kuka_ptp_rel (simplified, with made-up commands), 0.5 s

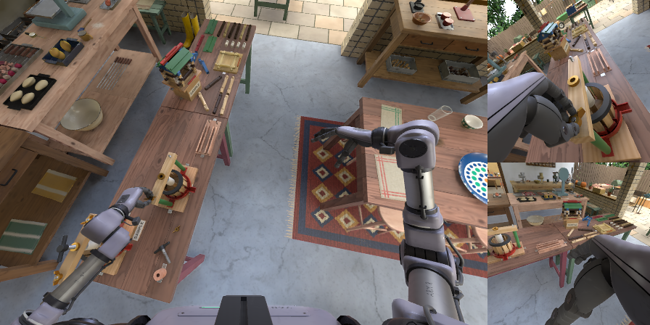R joints 16 47 116 84 -86 9, 461 -291 459, -26 42 -87, 86 52 0, 96, tips 15 -12 123, 26 105 124, 5 106 125, -16 106 122, -40 102 103. L joints -44 55 119 9 -30 53, 330 424 248, 7 -9 -99, -100 -7 -6, 10, tips 15 -34 124, 22 -61 126, 5 -56 125, -12 -43 56, -28 -40 51. Torso joints 694. Base. Head 0 69. Camera 216 0 981, 36 0 -93, 0 -100 0

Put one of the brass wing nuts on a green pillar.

R: PTP_REL {A1 -0.03, A2 -0.16, A3 0.04, A4 -0.12, A5 -0.03, A6 0.03}
L: PTP_REL {A1 -1.93, A2 6.13, A3 -1.43, A4 7.98, A5 7.21, A6 -8.89}
L: GRIP(0.0)
